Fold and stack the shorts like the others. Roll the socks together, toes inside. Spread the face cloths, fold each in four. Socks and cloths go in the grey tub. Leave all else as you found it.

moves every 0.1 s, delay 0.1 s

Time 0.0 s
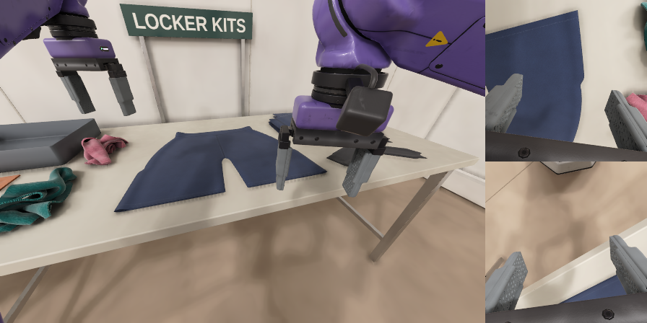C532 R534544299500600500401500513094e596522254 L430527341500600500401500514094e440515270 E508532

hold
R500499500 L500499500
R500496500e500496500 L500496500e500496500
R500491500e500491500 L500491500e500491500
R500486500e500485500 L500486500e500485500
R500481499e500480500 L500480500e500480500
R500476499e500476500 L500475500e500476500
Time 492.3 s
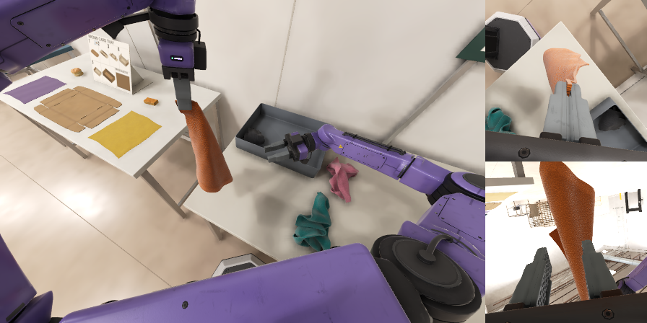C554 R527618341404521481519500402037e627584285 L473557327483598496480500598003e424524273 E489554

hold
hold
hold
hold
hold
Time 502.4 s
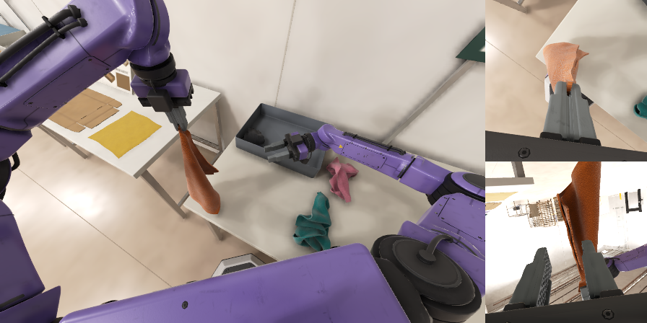C554 R527618341404521481519500402037e627584285 L468571326500600509600500503003e404548278 E489554

hold
hold
hold
hold
hold
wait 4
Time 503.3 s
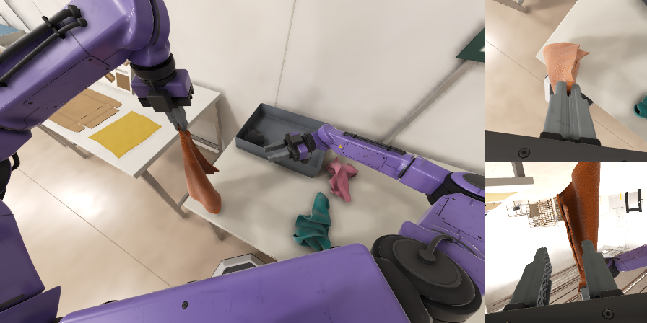C554 R527618341404521481519500402037e627584285 L468571326500600509600500503003e404548278 E489554

hold
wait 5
R493501498501500498497
R484501496501500496500
R474502493501500494500
R468502492501500494500
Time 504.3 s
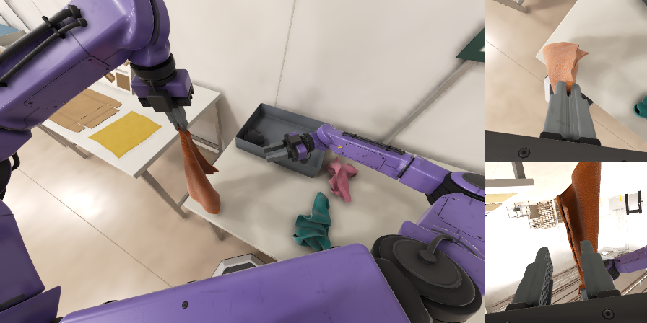C554 R524618340405523481520500402034e626584287 L468571326500600509600500503003e403548278 E489554

R462503491501500494500
R458503491501500494497
R455504490501500493500e484506520
R454504490502500493500
R455504490502500493500
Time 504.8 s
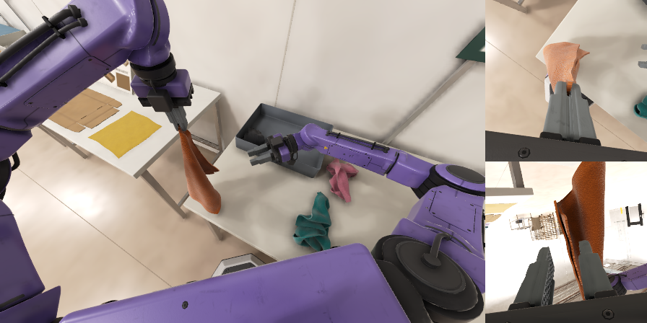C554 R508619336407532481520499402031e620586294 L468571326500600509600500503003e404548278 E489554

R457503490502500494497
R460503490501500494500
R465503491501501494500
R472502493501501493500
R479501495502501494500
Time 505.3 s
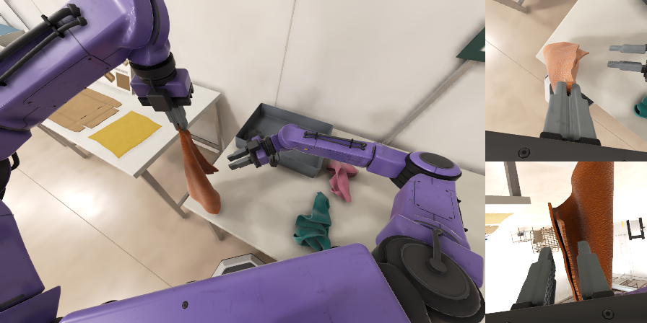C554 R490621332411542482520500402028e612584303 L468571326500600509600500503003e404548278 E489554

R487500497502500495500
hold
R498500500500500499500
hold
hold
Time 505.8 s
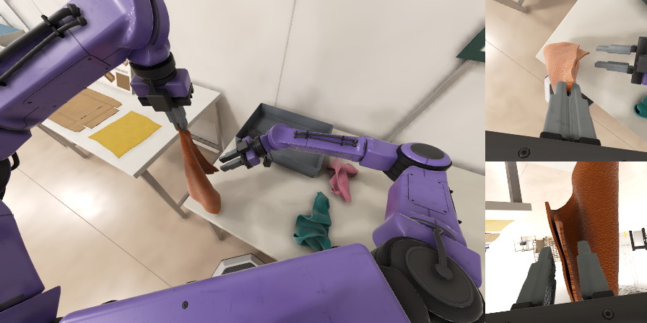C554 R486621331413546483520500402028e609582305 L468571326500600509600500502003e404548278 E489554

hold
R496504499500500500497
R491508498
R486512497e488509507
R483514497
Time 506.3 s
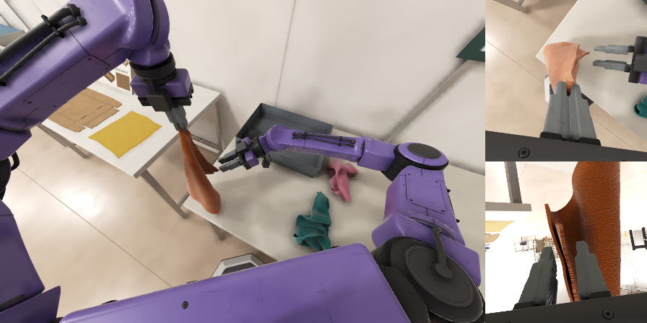C554 R484623331413545482520500402025e607583307 L468571326500600509600500503003e404548278 E489554

R482514497
R484513497
R488510498500500500497
R492506499
R496503499
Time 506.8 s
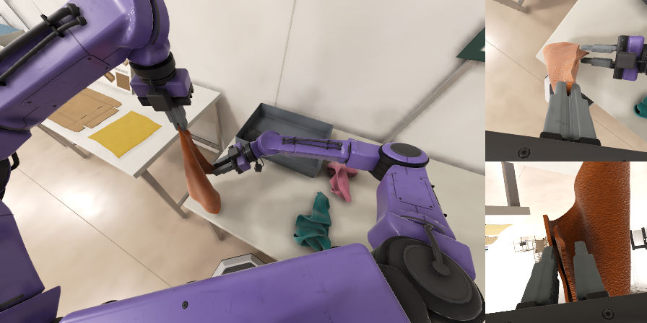C554 R478628330413545482520500402022e603586309 L468571326500600509600500503003e404548278 E489554

hold
hold
R500500499500500500493
hold
R500500500500500500494
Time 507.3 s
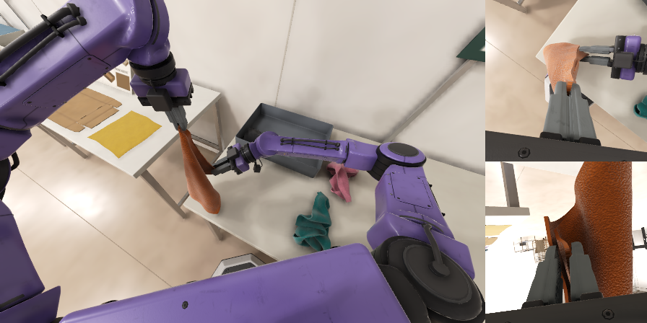C554 R478628330413545482520500402007e602586309 L468571326500600509600500503003e404548278 E489554

hold
hold
hold
R500500500500500500495
hold
hold
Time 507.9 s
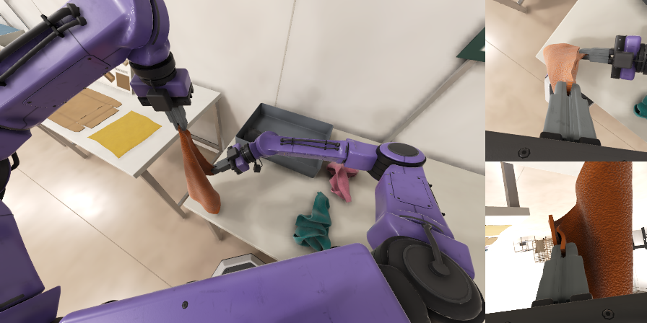C554 R478628330413545482520500402003e602586309 L468571326500600509600500503003e404548278 E489554

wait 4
R501498499501500497500 L497500499500495500500
R502496498502500494500 L495500498499490500500
R502493497502500491500 L491500496499487500500
R503491497502500491500 L489500495499486499500
R503490497502500490500 L488500494499485499500
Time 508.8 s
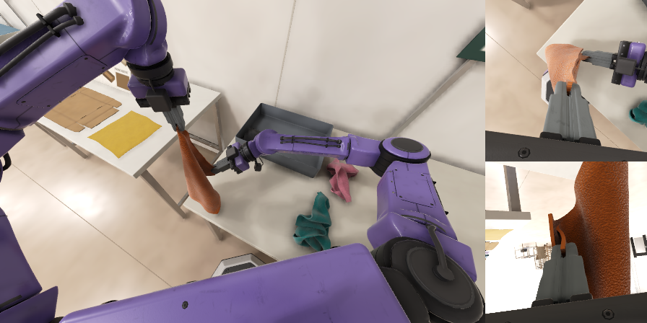C554 R478626329416552483520500402003e602581311 L466571325499600508599500515003e402546276 E489554

R504489496502500490500 L487501494499484499500
R505488496502500490500 L486501494499484500500e490497490
R505487496502500491500 L485502494499484500500e490498490
R505486496502500491500 L484501493499484500500e489498489
R505486496501500491500 L483502493499485500500
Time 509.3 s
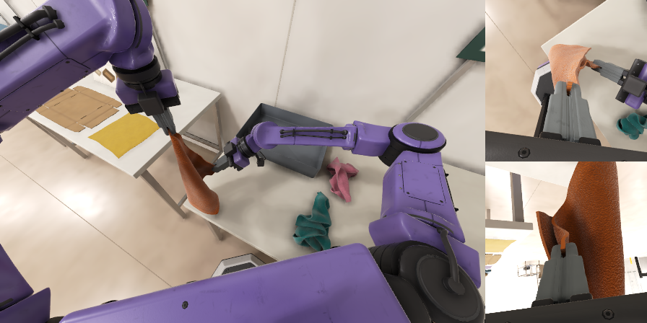C554 R480622328424563485520500402003e601571312 L460572323498600506593499536003e398545271 E489554

R505486495501500490500 L482502492499485500500
R505486495502500490500e497482500 L482502492499485500500
R505486495502500490500e495481500 L483501492499484500500
R505485496502500491500 L483502492498484500500
R504485496502500491500 L484502493499484499500
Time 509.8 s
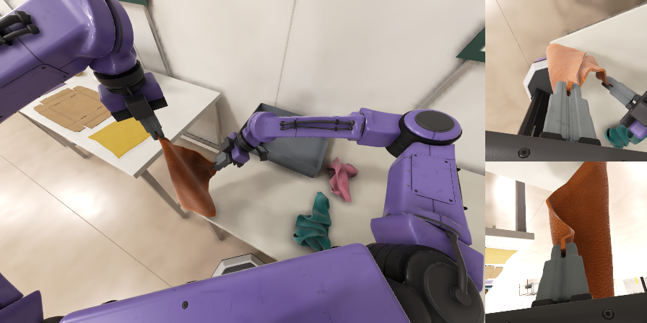C554 R483616326433573487519500402003e599562312 L453572320497600504583500556003e393544266 E489554

R504486495502500491500 L483503493499485499500
R504486495502500490500 L484503493499485499500
R504487496502500490500 L484502493499485500500
R504487496502500490500 L486502493499484500500
R503487496502500491500 L486503493499484500500
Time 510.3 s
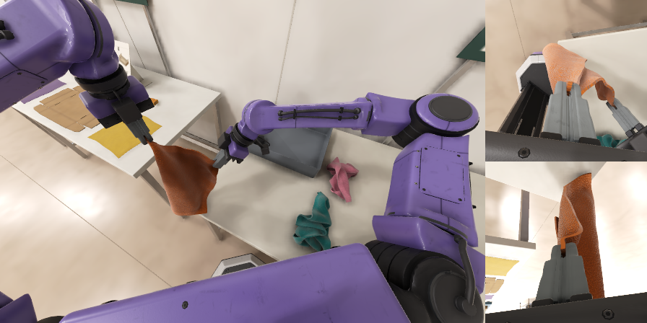C554 R484610324444582489519500402003e596554311 L446574317497600503569500572003e390543260 E489554

R503487496502500491500 L486505492499484500500
R502486496502500491500 L486506492499485500500
R502486496502500490500 L485507492500485500500
R502485495502500490500 L485507492500485499500e489507487
R503485495501500490500 L485508492500484499500
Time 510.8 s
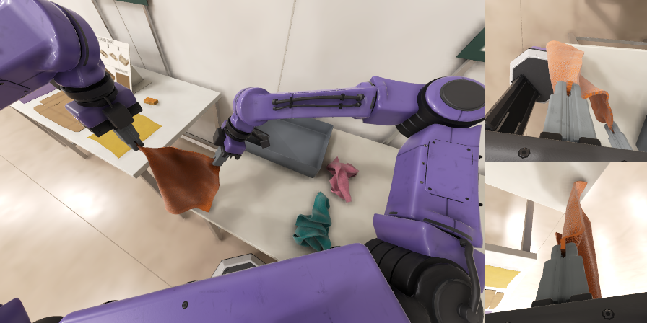C554 R485604323456590492519500402003e591545310 L440576313498600502550500587003e386544254 E489554

R503485495501500491500 L485509491500485499500
R503486495502500491500e488485497 L485510491499484500500
R502486495502500491500 L485510491500485500500
R502485495502500490500 L485509492500484500500
R502485495502500490500 L486510492500485500500
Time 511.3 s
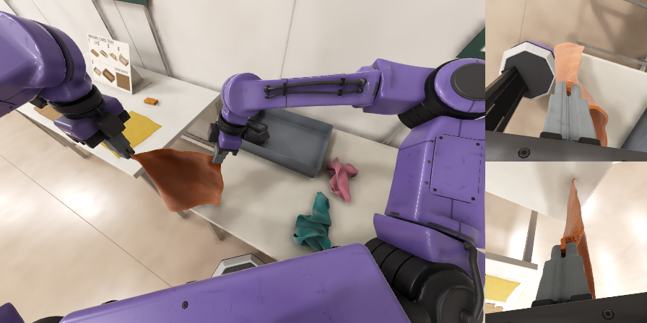C554 R486599321467594494519500402003e586539309 L434580310498600501532500595003e382547248 E489554

R502486495502500490500 L486510492499485499500
R502487495502500491500 L487510492499485499500
R502488495502500491500 L488510493500484499500
R501488496502500491500 L489509493500484500500
R501489496502500490500 L490509494500484500500
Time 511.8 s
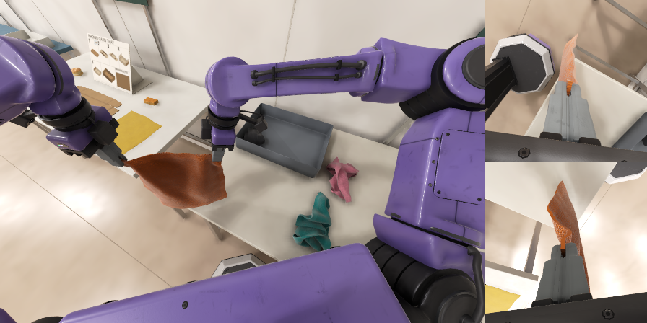C554 R487593319482598497520500402003e580531306 L428585307499600500509500600003e379549243 E489554

R501490497501500490500 L490508494500485500500
R501491497501500490500 L491507495500485500500
R501492498502500490500 L492506496500485500500
R501494498502500490500 L494505496500485499500
R501495498502500491500 L496504497500485499500e497506496
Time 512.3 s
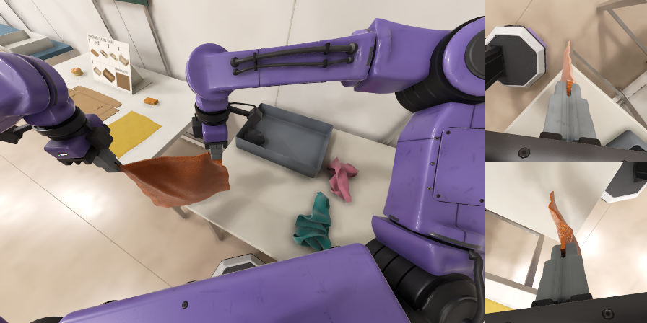C554 R488589318496600499520500402003e573526303 L425588305499600500487500599003e377551239 E489554

R500497499501500494500 L497503498500489499500
Re494500500
R500500500
L501500500
hold
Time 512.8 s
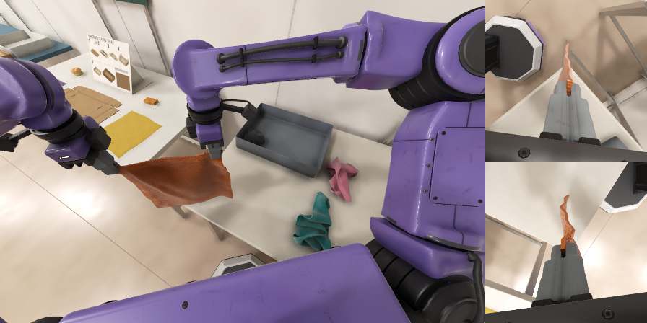C554 R487589317500600500520500402003e570525303 L424588304500600500480500598003e376553238 E489554

hold
hold
hold
hold
hold
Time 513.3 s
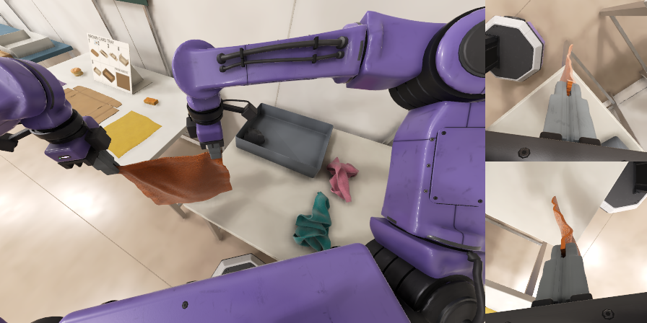C554 R487589317500600500520500402003e570525303 L424588304500600500480500598003e377553238 E489554

hold
hold
hold
hold
hold
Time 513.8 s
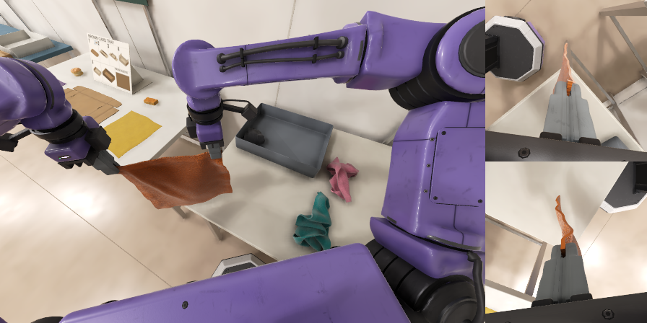C554 R487589317500600500520500402003e570525303 L424588304500600500480500598003e377553238 E489554

hold
hold
hold
hold
hold
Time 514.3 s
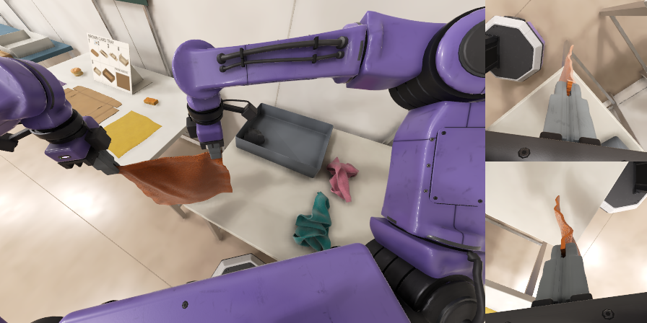C554 R487589317500600500520500402003e570525303 L424588304500600500480500598003e376553238 E489554

hold
hold
hold
hold
hold
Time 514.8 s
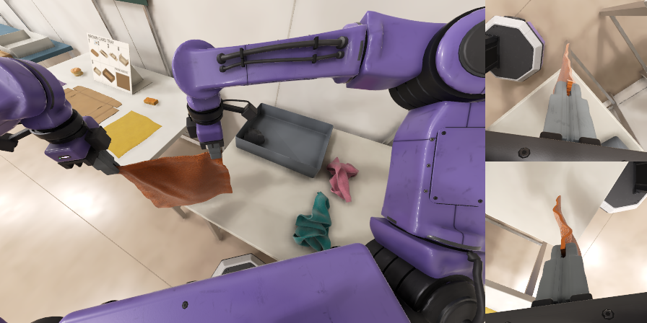C554 R487589317500600500520500402003e570525303 L424588304500600500480500598003e376553238 E489554

hold
hold
hold
hold
B500500497
B500500489
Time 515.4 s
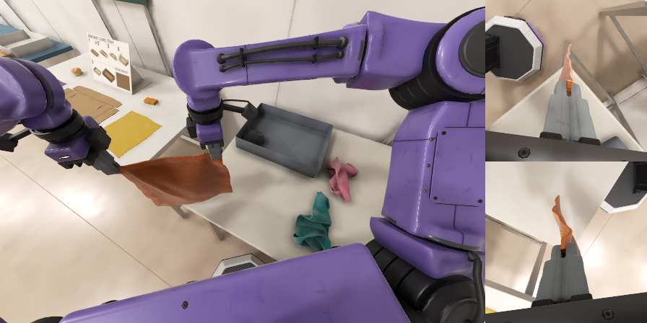C554 R487589317500600500520500402003e570525303 L424588304500600500480500598003e377553238 E489554

B500500476
B500500462
R503500501 L502499501 B500500449
B500500439
L502499501 B500500431
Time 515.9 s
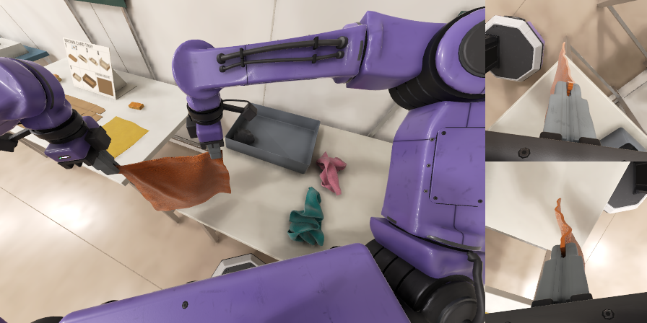C554 R488589317500600500520500402003e572525301 L424588305500600500480500598003e377552241 E489554

L502500501 B500500425
L501500500500501500500 B500500420
L501500500 B500500418
R501499500 B500500418
B500500421
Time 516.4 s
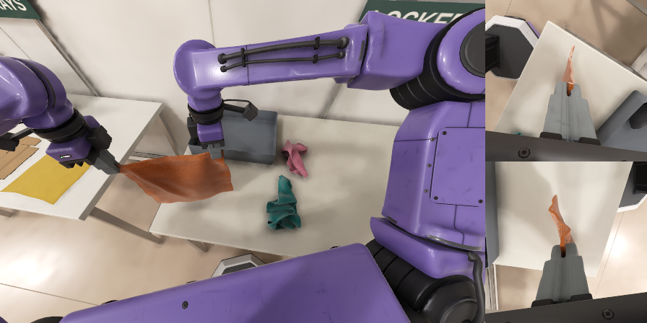C554 R488589317500600500520500402003e573525301 L425588305500600500480500598003e377552242 E489554

B500500425
B500500432
B500500440
B500500451
R499500499 L499500499 B500500463
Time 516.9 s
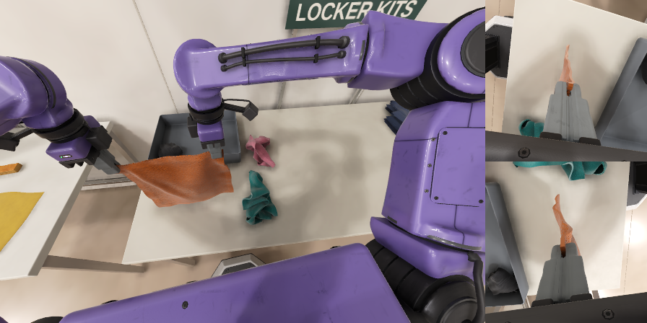C554 R488589317500600500520500402003e571525302 L425588305500600500480500598003e377552241 E489554

B500500476
B500500489
R498500499 L498500498
hold
hold
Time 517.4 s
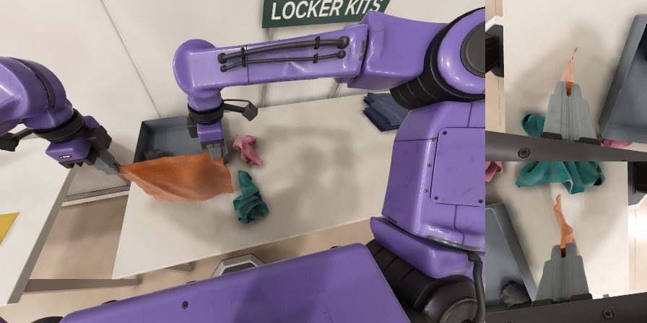C554 R488589317500600500520500402003e570525303 L424588305500600500480500598003e376552238 E489554

hold
hold
hold
hold
hold
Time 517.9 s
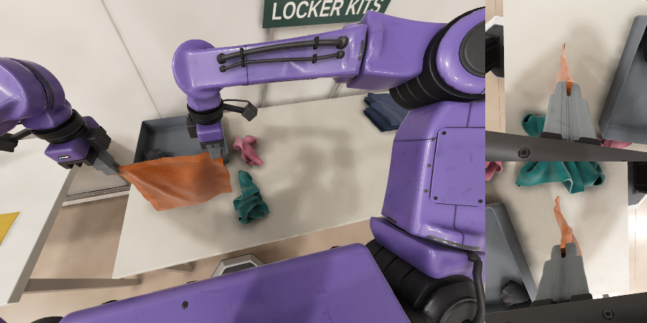C554 R487589317500600500520500402003e570525303 L424588304500600500480500598003e376552238 E489554

E503501
E521503
E547507
E569511
E571511
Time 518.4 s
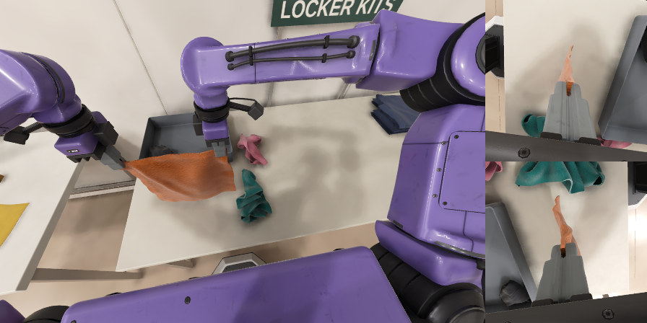C555 R496588319500600500510500400003e577525296 L432588312500600500490500600003e378552251 E494555

E552508
hold
hold
hold
hold
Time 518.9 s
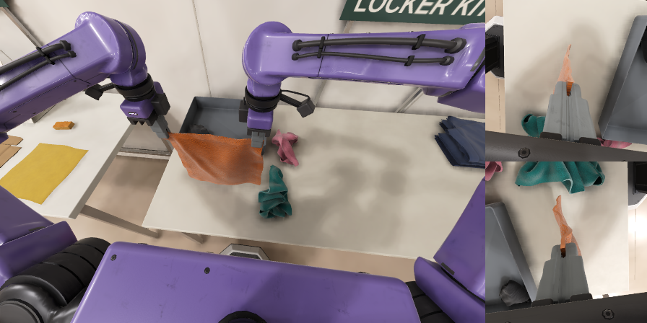C557 R516588320500600500488500401003e589524280 L452587327500600500512500599003e385552279 E507557

hold
hold
hold
hold
hold
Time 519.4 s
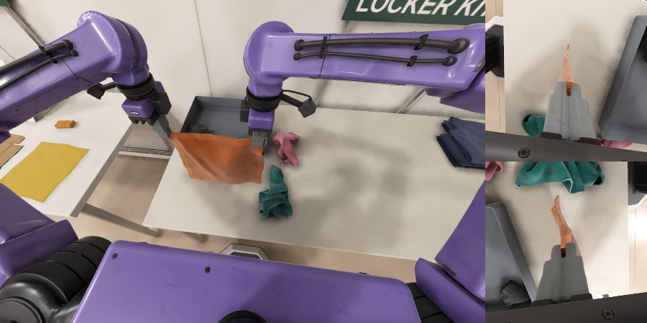C557 R516588319500600500488500401003e589524280 L452587327500600500512500599003e385552280 E507557

hold
hold
hold
hold
hold
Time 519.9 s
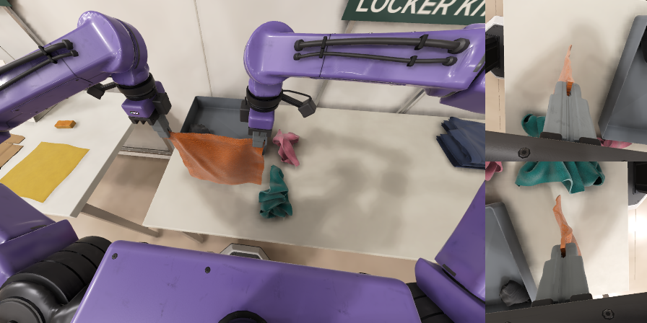C557 R516588319500600500488500401003e589524280 L452587327500600500512500599003e385552280 E507557

hold
hold
hold
hold
R498500493497500500500 L498500493497500500500
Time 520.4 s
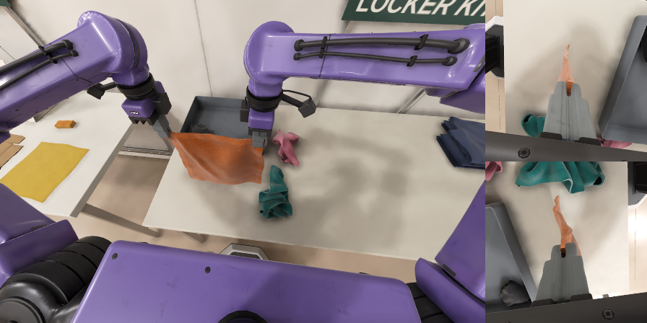C557 R516588319500600500488500401003e589524280 L452587327500600500512500599003e385552280 E507557

R496500486494500501500 L496500486494500501500
R494500479491500501500 L493500479491500501500
R493500476490500501500 L492500475490500501500
R492500473490500501500 L491501472490500501500
R492501472490500501500 L491501471490500501500
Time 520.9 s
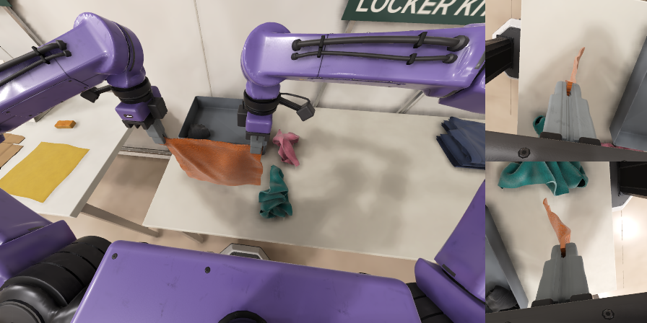C557 R514588312499599489488489401003e588523279 L449587319499599490512510599003e384552277 E507557

R491501470490500501500e500502502 L491501469490500502500
R491501469490500501500 L491501468489500502500
R491501468490500501500 L491501468489500502500
R492501469490500502500 L490502468489500501500
R491501469489499502500 L490502468490500501500
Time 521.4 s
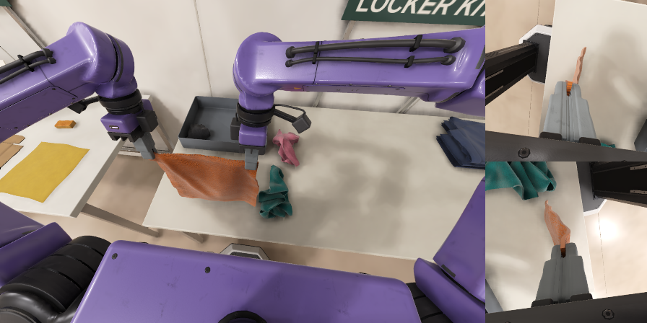C557 R510588298497597475489475404003e588524280 L445588305497597475511526596003e381553272 E507557

R491501469489499502500 L490502468490499501500
R492501471489499501500 L491501470490499502500
R492501472490500501500 L492501472489500502500
R493501475490500501500 L492501475489500502500
R494501477490500501500 L493501477489500501500
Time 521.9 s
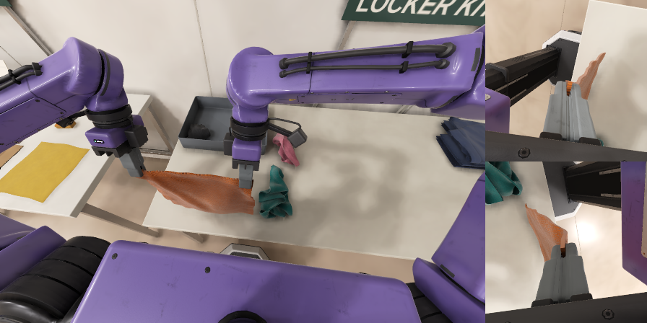C557 R507589288496593463490463408003e587524281 L442589294496593463510537592003e378557267 E507557

R495501480490500501500e499508508 L494501480490500501500
R495501484490500501500e499509509 L495501483490500501500
R496501488490500502500 L497502488490500502500
R498501493490499502500 L498502492490499502500
R499502496
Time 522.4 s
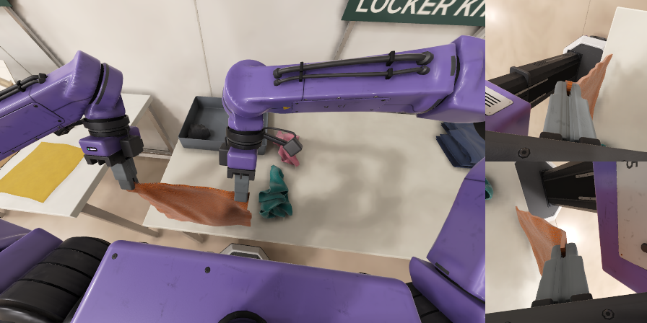C557 R505590281494586449491449414003e587527284 L440590288494586449509551585003e377558265 E507557

L500501498
R500502499498500500500 L500501499498500500500
L500502499
R501504501 L500504501
R501507503 L500507503
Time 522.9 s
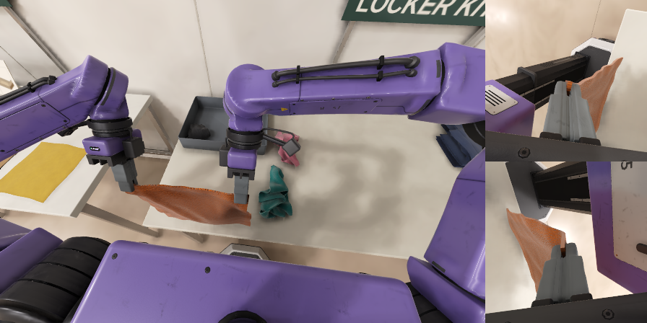C557 R505590281494585447491447416003e587529285 L440590287494585447509553584003e378558266 E507557

R501511507 L501510507
R501514510 L501514510e501506507
R501517513 L501517513
R502520516 L502520515
R502523520 L502523520
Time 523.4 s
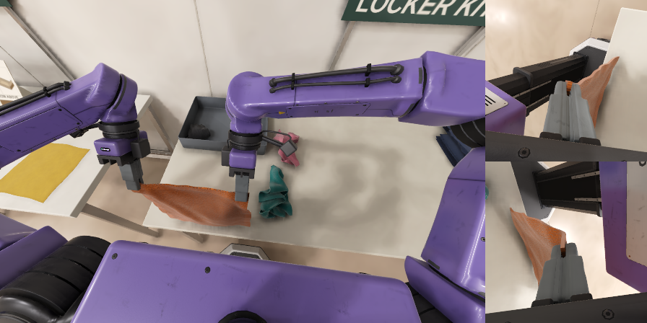C557 R505596285494585447491447416003e586531287 L440596291494584447509554584003e378559268 E507557

R503526525 L503526525
R504529531 L504529531
R504532535 L504532535
R504534537e492524515 L504534538
R504535538501500500500e491526515 L504535539
